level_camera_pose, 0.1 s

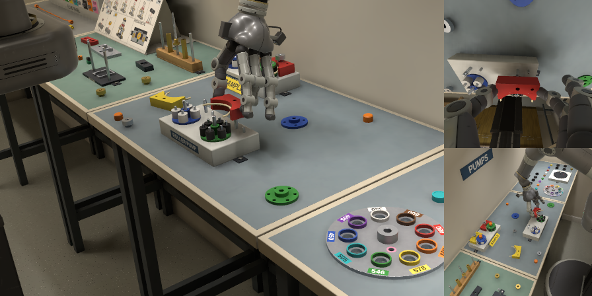R -24 488 1243, -30 93 -19, 54 0 -84, 77, tips 0 -52 175, 30 96 176, 0 48 178, -30 100 174. Base. Camera 602, -4 44 90, 100 10 0
R494622561470593481554500416077t500500500i500500500m500500500r500500500 B500500500

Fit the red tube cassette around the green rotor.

R494622561471594481555500416062t500527495m500460490
